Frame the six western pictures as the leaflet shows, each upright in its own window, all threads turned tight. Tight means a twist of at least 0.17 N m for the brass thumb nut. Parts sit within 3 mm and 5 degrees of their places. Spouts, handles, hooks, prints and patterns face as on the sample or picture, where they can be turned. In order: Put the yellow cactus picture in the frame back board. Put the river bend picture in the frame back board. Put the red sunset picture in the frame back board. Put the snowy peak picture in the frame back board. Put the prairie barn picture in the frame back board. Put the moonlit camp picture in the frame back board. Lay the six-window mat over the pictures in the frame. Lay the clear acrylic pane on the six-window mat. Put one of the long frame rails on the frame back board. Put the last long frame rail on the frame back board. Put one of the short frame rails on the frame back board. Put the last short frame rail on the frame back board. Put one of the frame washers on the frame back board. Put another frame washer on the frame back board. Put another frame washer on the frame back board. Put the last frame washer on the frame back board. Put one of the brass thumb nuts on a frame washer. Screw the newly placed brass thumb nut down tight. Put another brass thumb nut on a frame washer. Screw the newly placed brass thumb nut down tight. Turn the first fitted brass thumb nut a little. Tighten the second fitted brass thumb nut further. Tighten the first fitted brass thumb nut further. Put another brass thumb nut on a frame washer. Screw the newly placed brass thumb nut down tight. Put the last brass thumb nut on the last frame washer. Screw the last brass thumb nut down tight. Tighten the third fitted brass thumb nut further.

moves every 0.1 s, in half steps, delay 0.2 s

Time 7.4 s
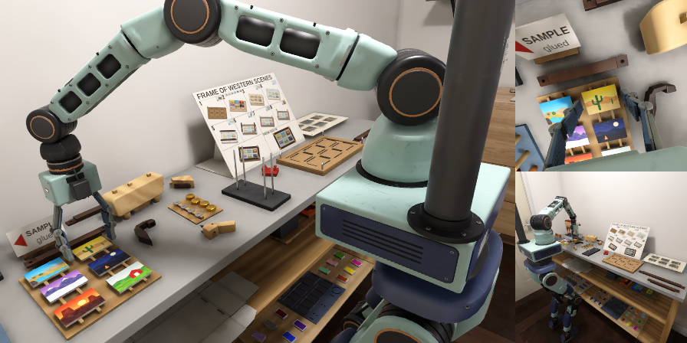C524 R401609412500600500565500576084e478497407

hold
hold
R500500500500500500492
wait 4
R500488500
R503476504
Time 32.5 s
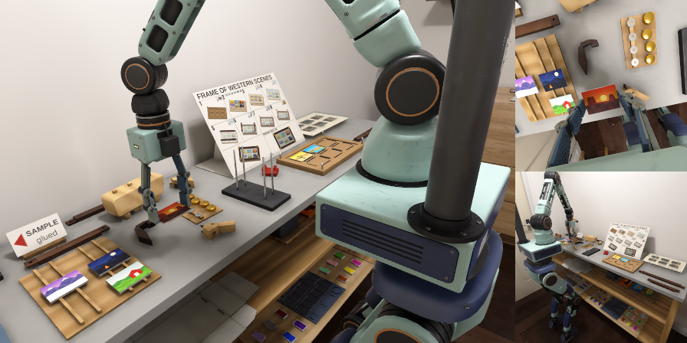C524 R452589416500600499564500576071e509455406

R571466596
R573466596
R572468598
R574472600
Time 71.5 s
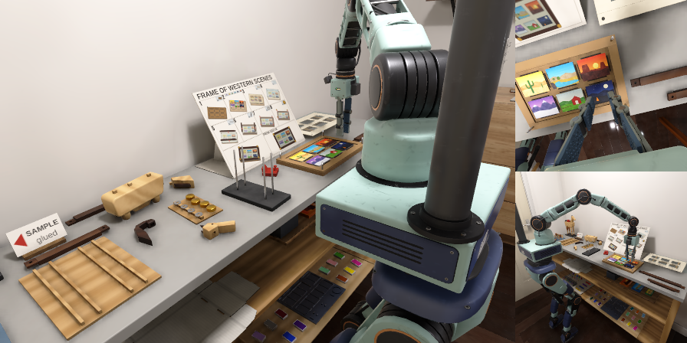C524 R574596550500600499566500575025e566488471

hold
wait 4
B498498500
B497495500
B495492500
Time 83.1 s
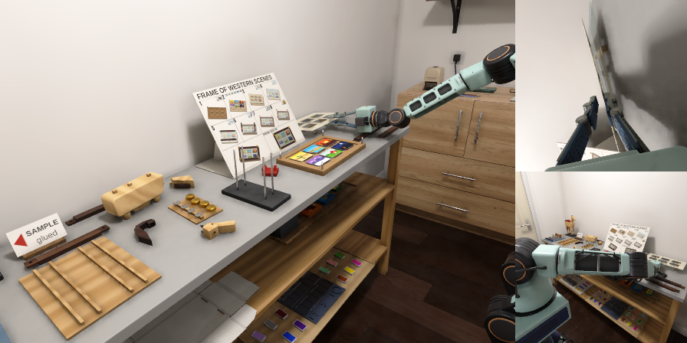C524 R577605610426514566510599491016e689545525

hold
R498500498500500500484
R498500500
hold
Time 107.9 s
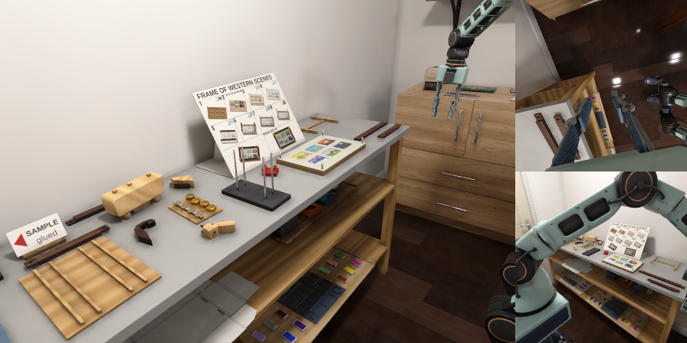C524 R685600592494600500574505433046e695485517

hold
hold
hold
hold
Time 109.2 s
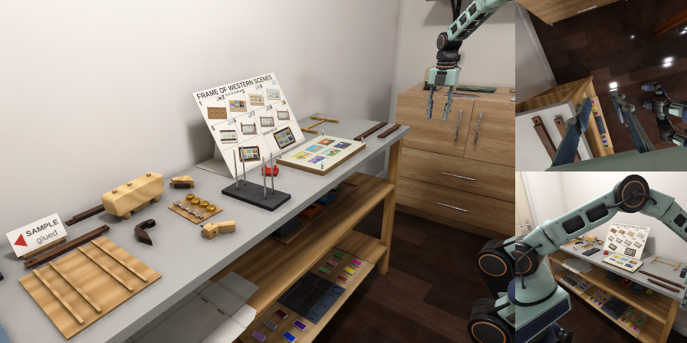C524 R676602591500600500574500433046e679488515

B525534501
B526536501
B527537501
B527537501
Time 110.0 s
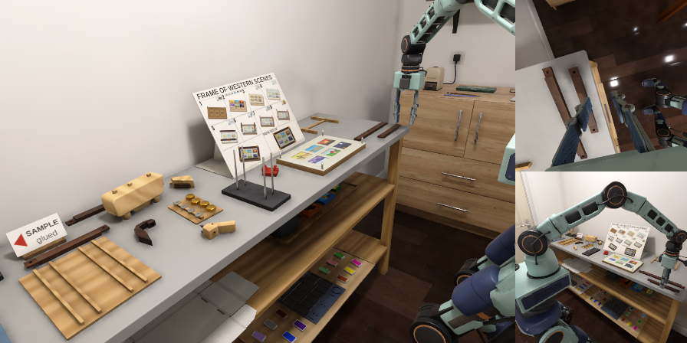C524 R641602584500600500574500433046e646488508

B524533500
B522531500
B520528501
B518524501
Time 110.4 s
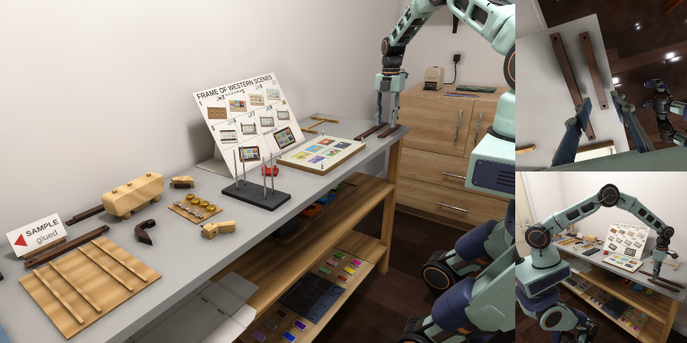C524 R619602580500600500575500433046e623488503

B515521500
B513517500
B509513500
B506509500
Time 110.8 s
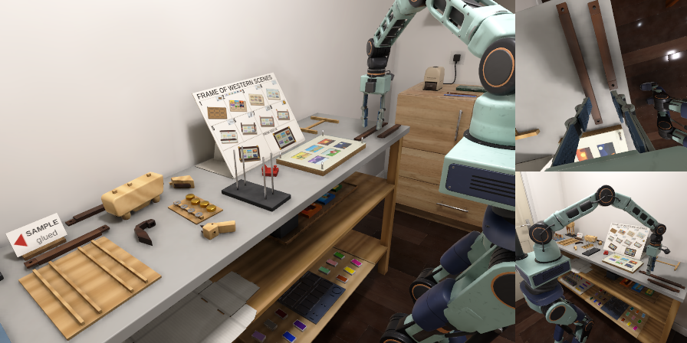C524 R608602577500600500575500433046e613488501

B503505500
hold
hold
hold
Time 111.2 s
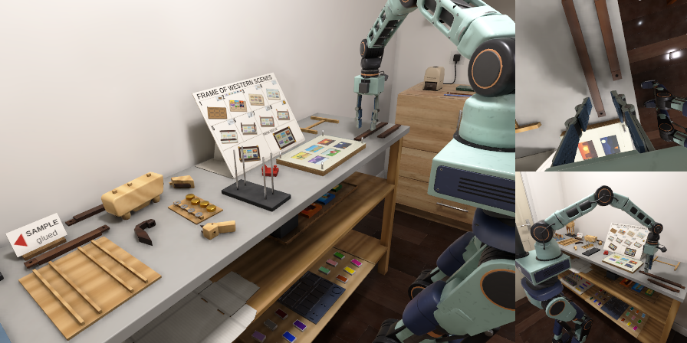C524 R603602576500600500575500434046e608488500

hold
R500500500500500500492
R501506506
R500512512
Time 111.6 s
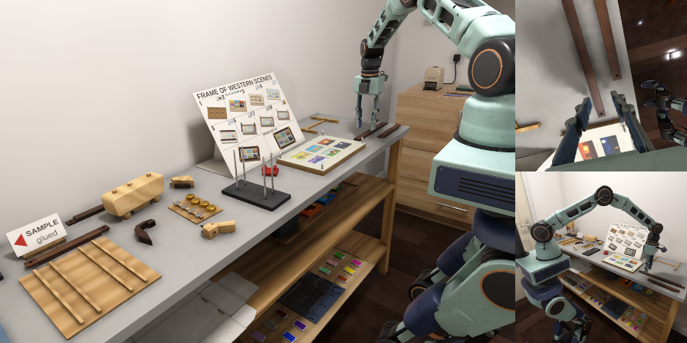C524 R603602576500600500575500434046e608488500

R500522520
R501526524
R500530520
R500528512500500500500
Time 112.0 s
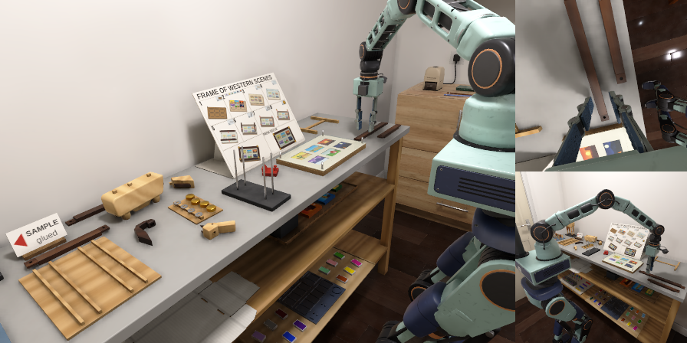C524 R603605579500600499575500434038e608492502

R499524506
R500518502
hold
hold
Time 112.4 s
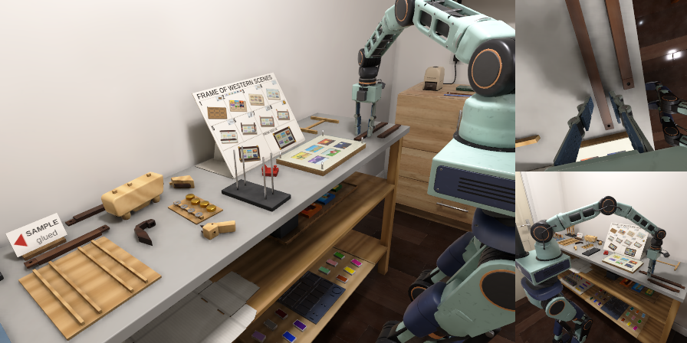C524 R603611582500600499575499433038e608500505

hold
hold
R498500500500500500462
hold
hold
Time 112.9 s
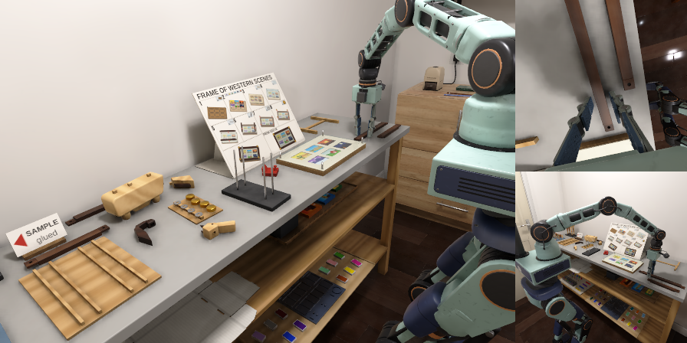C524 R603612582500600499575500433038e608500505

hold
hold
hold
hold
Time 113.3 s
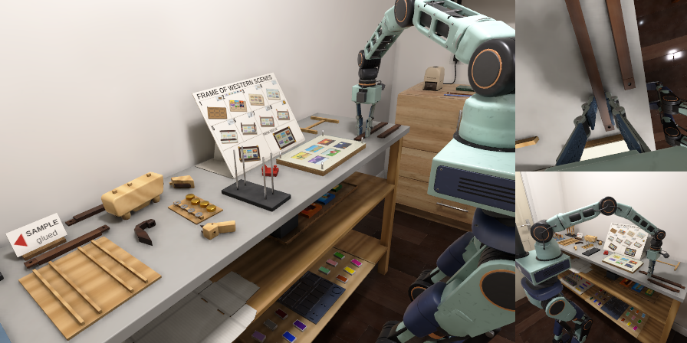C524 R603612582500600499575500433021e608500505

hold
R500488500
R498474498
R486456492
R470452483
R437460467
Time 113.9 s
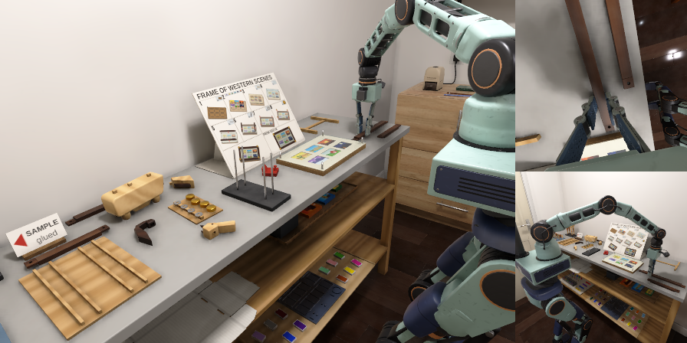C524 R603609582500600499575500433021e608498504

R407476451
R389482442
R384482439
R386484438
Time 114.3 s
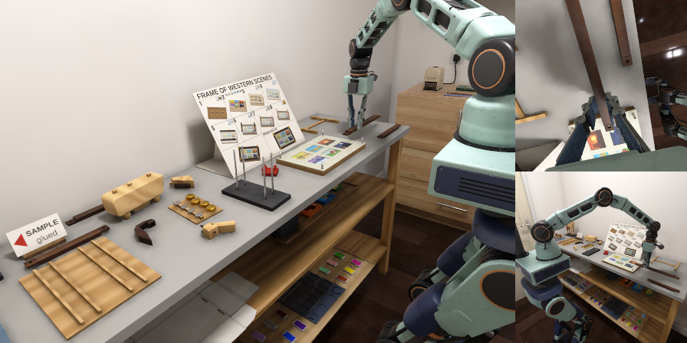C524 R590601575500600499575500433021e601488499

R386486438
R386490438498498500500
R387494440
R387498442
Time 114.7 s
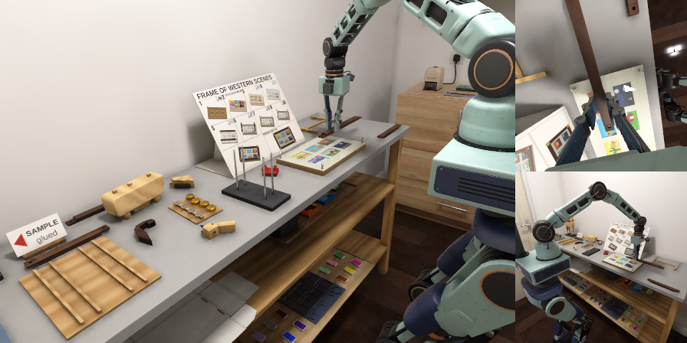C524 R562597560500600500575499434021e585481488

R393502443
R411508452
R430512463
R455512476
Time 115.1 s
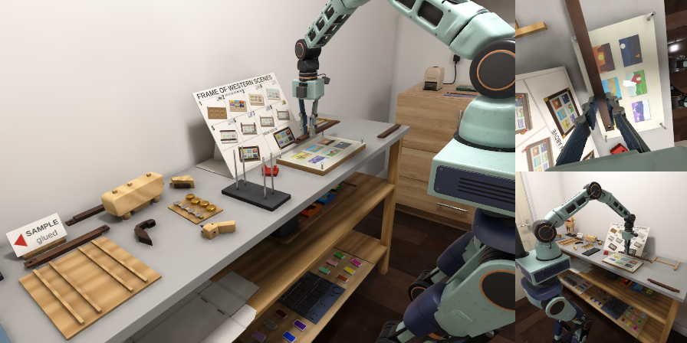C524 R541597549501600499575499434021e576481483

R473508485
R487502494
R496500499
hold
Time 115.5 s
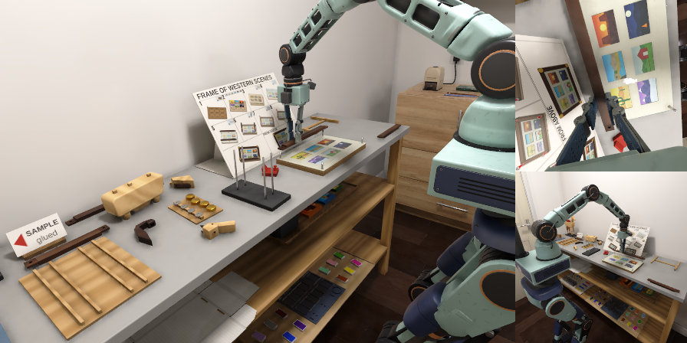C524 R529599543501600499575499434021e570484480

hold
R499500496
R497502493
R497502494
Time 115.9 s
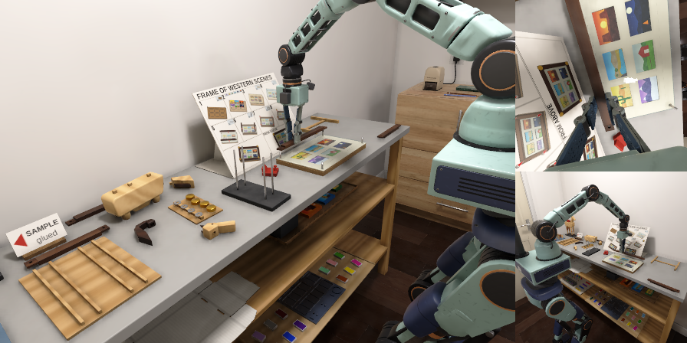C524 R529599543500600499575499434021e570484480

R500504498
R502508500
R502510500
R498508502
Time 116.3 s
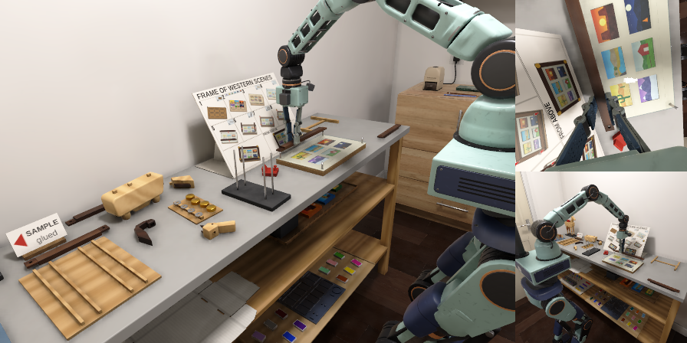C524 R528600541500600499575499434021e570484480

R496508503
R496516503
R500524502
R500520500
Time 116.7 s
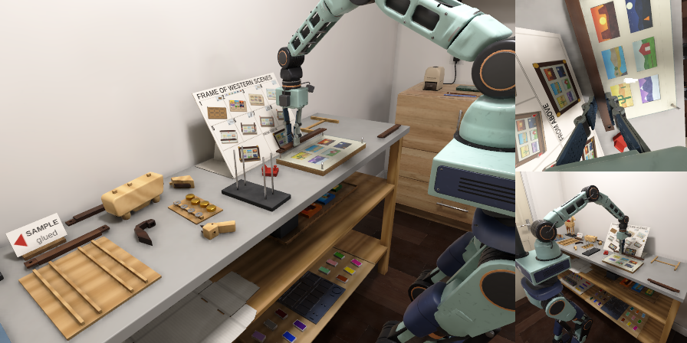C524 R528602542500600499575499434021e569485480

R500514500
R500508500
hold
hold
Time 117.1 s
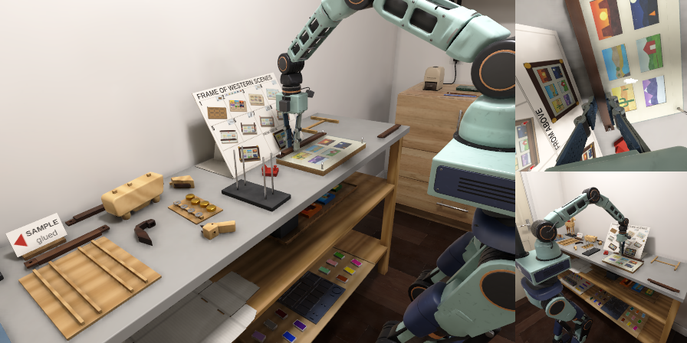C524 R528606542500600499575499434021e569487481

R500500500500500500512
hold
hold
hold
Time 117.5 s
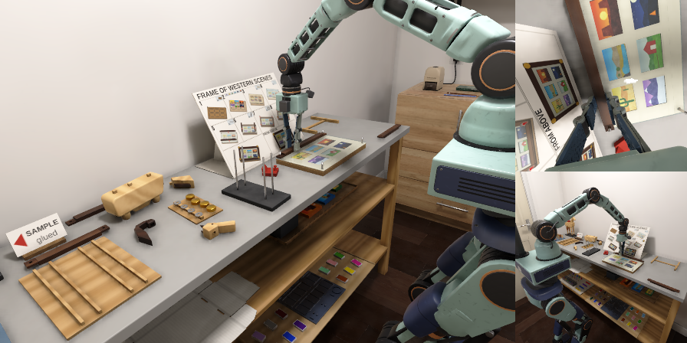C524 R528606542500600499575499434028e569487481

R500498500
R500488500
R498474498500500500509
R486456490e506476489
R470442481502500502500e504468479
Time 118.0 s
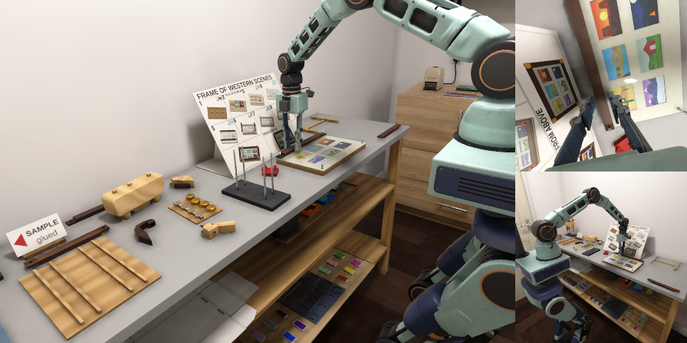C524 R528605542500600499575499434033e569487481

R452428473505500503500
R436418461503500504500
R427414457503500506500
R429422459505500505500
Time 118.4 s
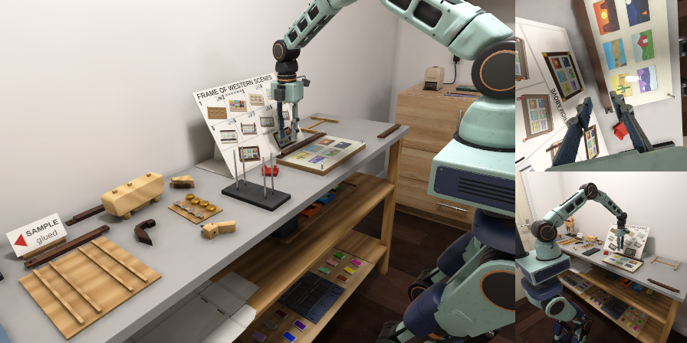C524 R520590537498600501575502434042e568478474

R438436463
R447450469503500504500
R466470480
R479482488
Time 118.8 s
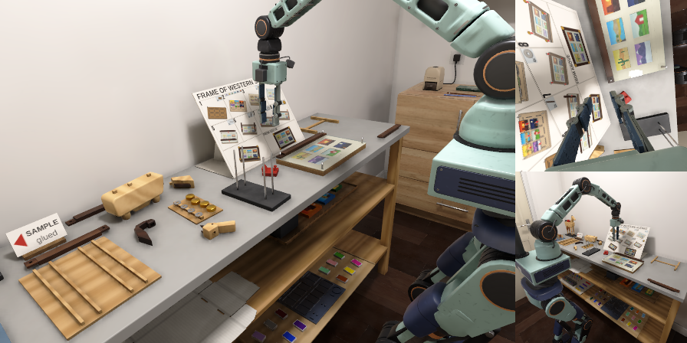C524 R507576529496600504575506434042e566474467

R489492494
hold
R500500500
hold
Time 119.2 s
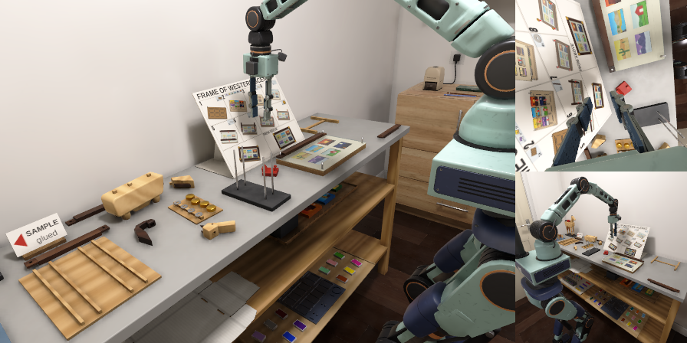C524 R501571526495600505575507434042e565473465

hold
B500501500
B501504500
B502508500
B503511500
B503513500
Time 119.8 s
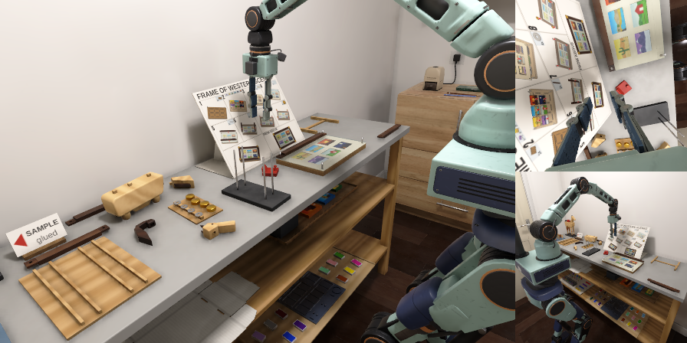C524 R500571526494600505575507434042e564473464

B503516500
B504519500
B505522500
B506524500
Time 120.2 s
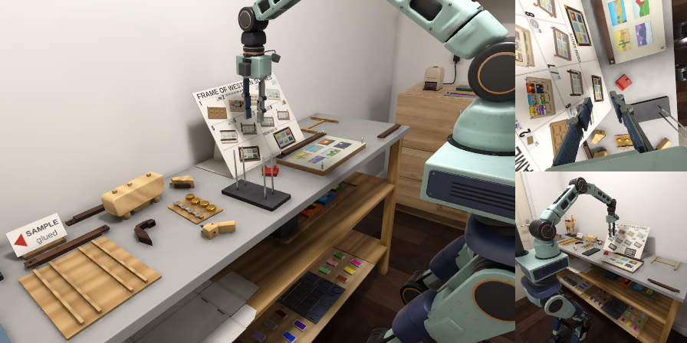C524 R495571522494600505575507434042e560473461

B507526500
B507528500
B507531500
B507533500
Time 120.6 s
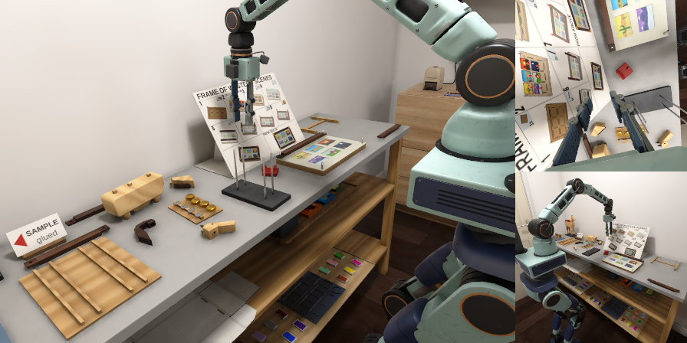C524 R486571515494600505575507434042e551473455

B508534500
B509535500
B509537500
B508538500
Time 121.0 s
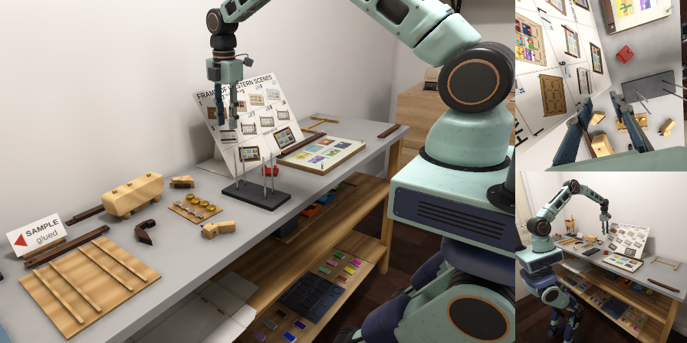C524 R473571507495600505575507434042e539473447

B509539500
B509539500
B509539500
B509539500
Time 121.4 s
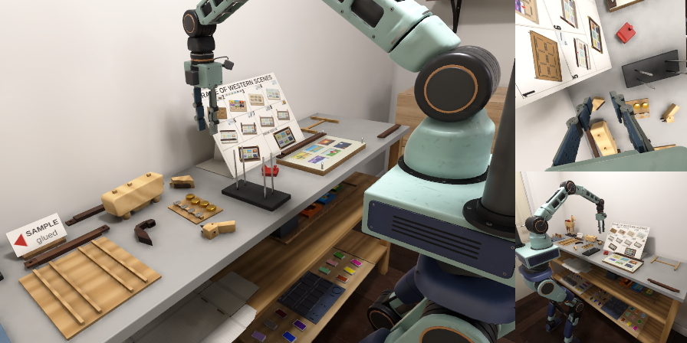C524 R459571497495600505575507434042e525473437

B509538500
B509538500
B509538500
B509537500
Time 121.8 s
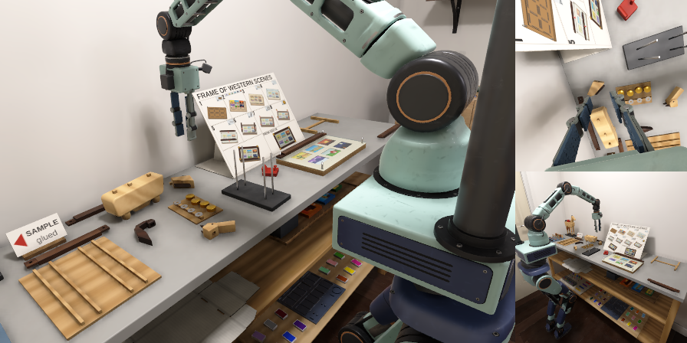C524 R445571487495600505575507434042e511473427

B509536500
B508534500
B508532500
B507530500
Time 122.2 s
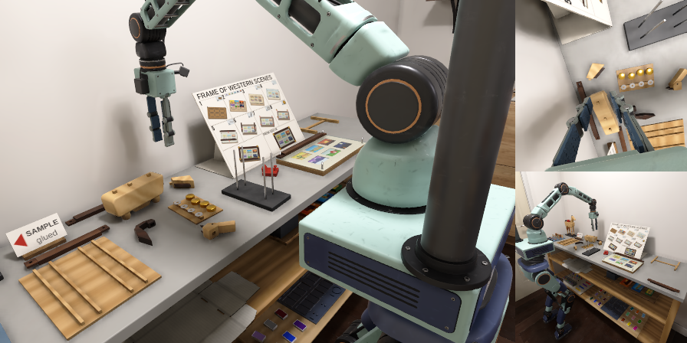C524 R430571476495600505575507434042e493473415

B507529500
B506527500
B506525500
B505522500
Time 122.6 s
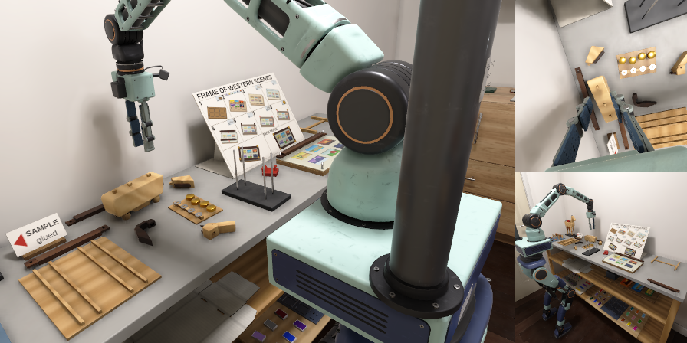C524 R420571469495600505575507434042e485473409

B504519500
B504517500
B504514500
B503511500
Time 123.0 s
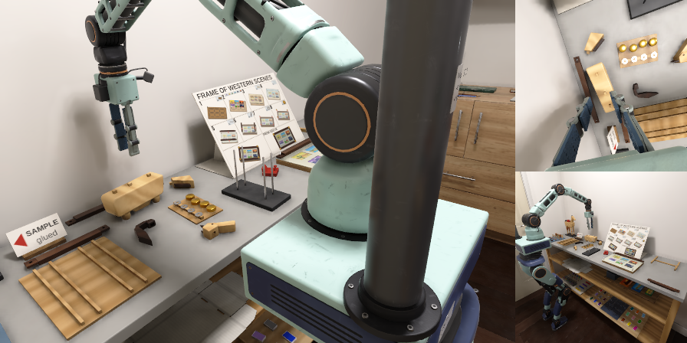C524 R412571464495600505575507434042e477473403

B501508500
B501505500
hold
hold
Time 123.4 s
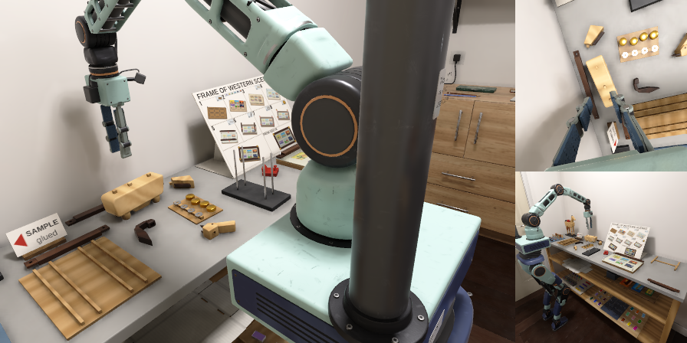C524 R408571461495600505575507434042e473473400

hold
hold
hold
R497506493
